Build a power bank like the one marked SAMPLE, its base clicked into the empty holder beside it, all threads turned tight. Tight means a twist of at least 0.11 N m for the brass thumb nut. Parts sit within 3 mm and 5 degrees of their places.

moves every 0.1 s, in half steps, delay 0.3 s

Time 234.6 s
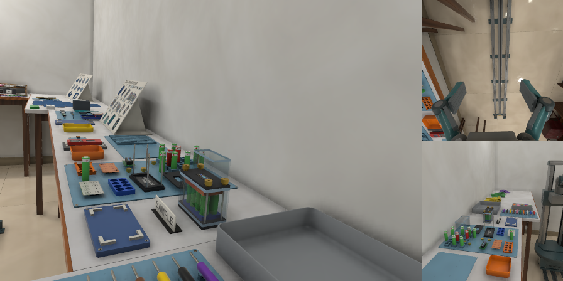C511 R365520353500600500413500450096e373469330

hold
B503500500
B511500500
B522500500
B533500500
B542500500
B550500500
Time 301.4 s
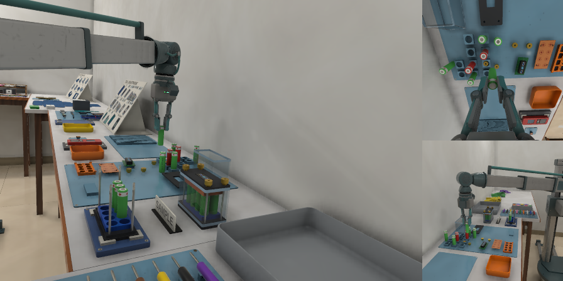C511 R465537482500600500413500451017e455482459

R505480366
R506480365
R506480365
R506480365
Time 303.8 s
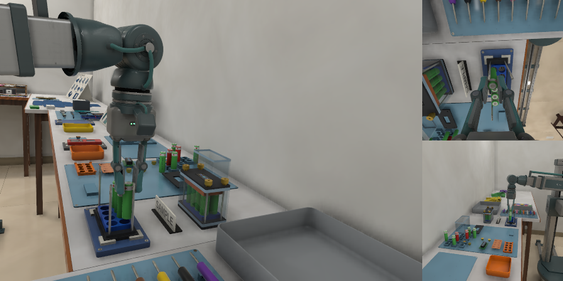C511 R470546372500600500413500451017e452492355

R495504503
R494506501
R495510498
R497516499
R499520498
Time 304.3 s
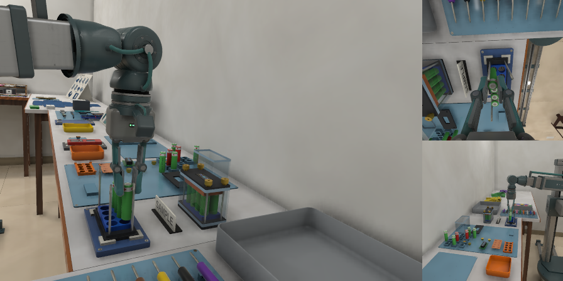C511 R469547372500600500413500451017e452493355

R500522500
R500516500
hold
hold
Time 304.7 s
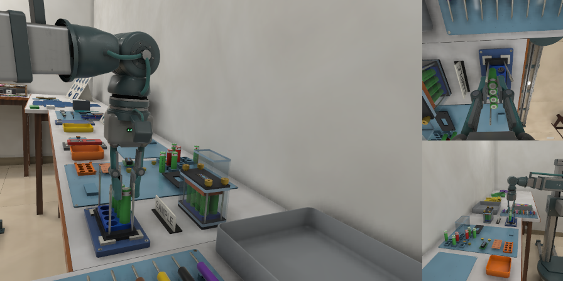C511 R469550372500600500413500451017e451495355

hold
R500502500500500500515
hold
hold
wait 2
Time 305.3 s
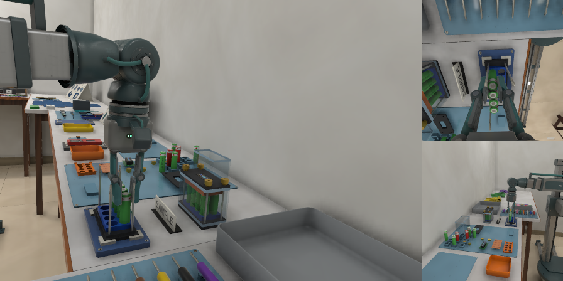C511 R469551372500600500413500451017e451496355

hold
R502484504
R502456508
R506440535500506500500
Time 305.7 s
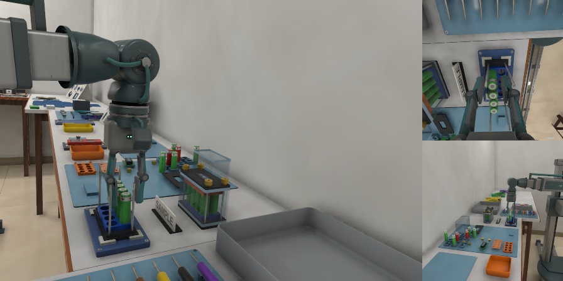C511 R469552372500600500413500451032e451496355

R513442572503516501500
R521462606503526501500
R523482623504532503500
R524496629504536503500
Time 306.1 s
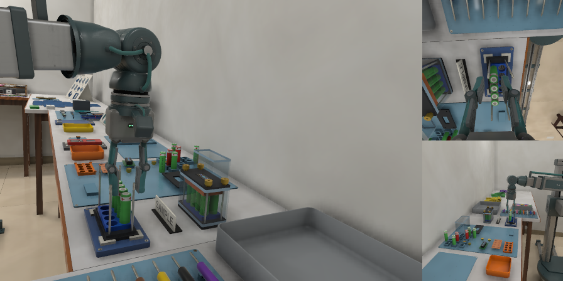C511 R469546374500600500413500451032e451492357

R524502629505538502500
R526504628507540501500
R524504629507542501500
R525504626507544501500
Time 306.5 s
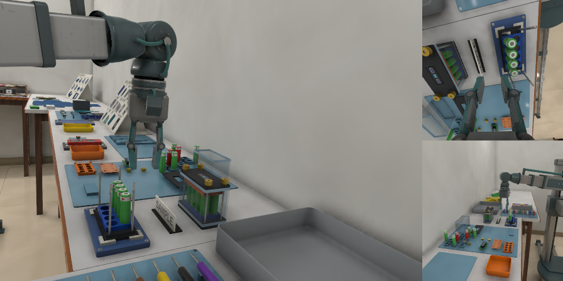C511 R473541394499600502405500468032e457487374

R524504624506544499500
R524504620506544499500
R523504618506544499500
R523504618506544499500
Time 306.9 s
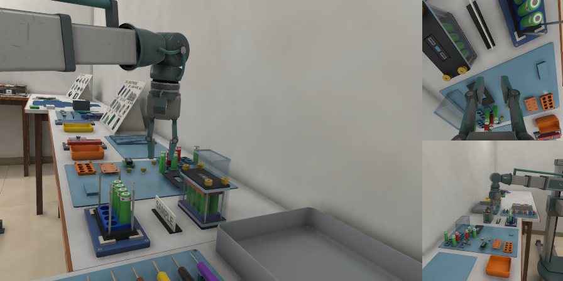C511 R477542417499600505400500493032e462488394

R523504618506544499500
R522504621506544499500
R525504622505544497500
R524504624505544497500
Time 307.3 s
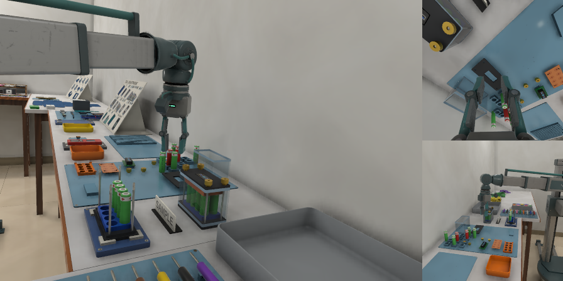C511 R482542438502600508402500520032e466488413

R525504626505544497500
R526504628505542497500
R524504629505540497500
R526506628504538496500
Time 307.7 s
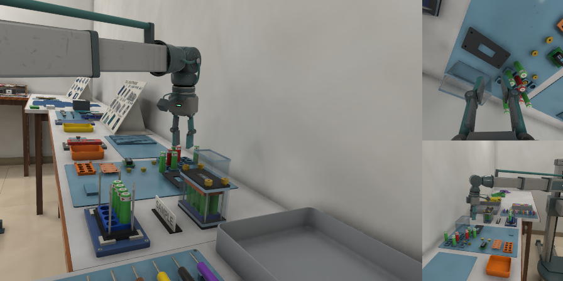C511 R486543460506599510411500545032e469489433

R525510626504534496500
R522516612503528496500
R520524589504520498500
R511524557502512499500
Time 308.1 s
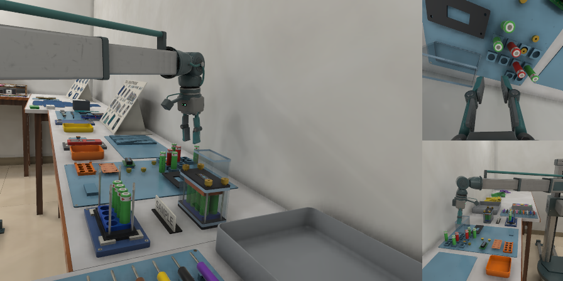C511 R490544482510599511425500566032e472489454

R505516529502506499500
hold
hold
hold
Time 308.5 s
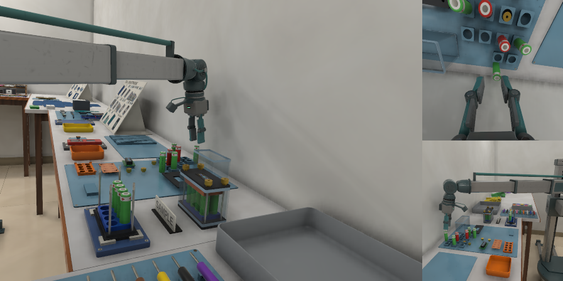C511 R494548499513599511435500576032e475493471

hold
R499504498
R497508499
R497512504
R496514506
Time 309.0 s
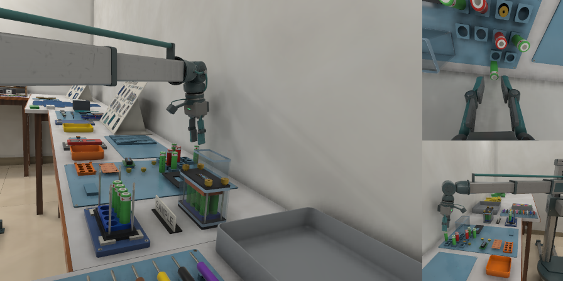C511 R494548500514598511436500577032e475493472

R498516505
R499516503
R500514500
R500510500
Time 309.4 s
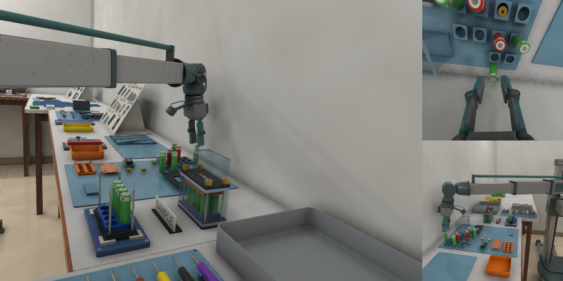C511 R493550501514598511436500577032e474495472

R500506500
hold
hold
hold
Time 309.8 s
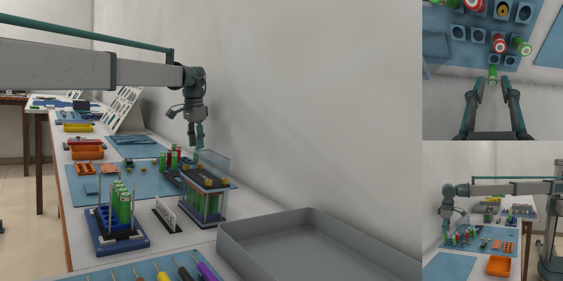C511 R493553501514598511436500577032e474497473

R500500500500500500480
hold
hold
hold
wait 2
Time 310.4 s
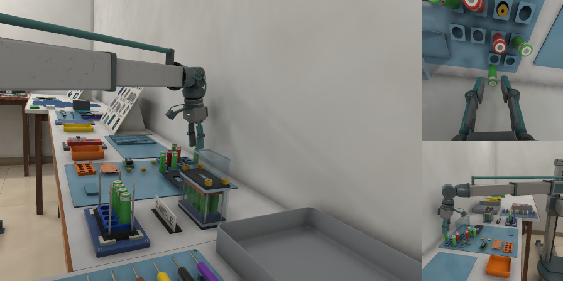C511 R493553501514598511436500577028e474497473

R500482500500500500493
R500452500500500500504
R497422490500498500500
R492408470500494500500
